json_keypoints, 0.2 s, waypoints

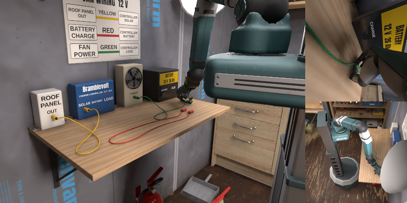R 389 -477 -1, -14 -48 -86, 92 -38 6, 2, tips 18 34 104, 19 58 107, 7 43 72. Base. Camera 32 614 322, 44 -85 -27, -89 -46 1
{"arm": {"points": [406.3, -418.8, 102.5, 378.8, -472.4, -1.8, 399.0, -480.7, -0.6], "thumb": [17.6, 33.9, 104.4], "index": [19.0, 58.4, 106.9], "middle": [6.7, 43.3, 71.9]}, "base": [0.0, 0.0, 0.000]}

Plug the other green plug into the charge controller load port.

{"arm": {"points": [405.7, -418.1, 109.7, 379.1, -472.8, 5.7, 397.6, -480.2, 6.8], "thumb": [19.3, 48.8, 97.0], "index": [22.0, 41.0, 96.9], "middle": [6.7, 43.3, 68.9]}}
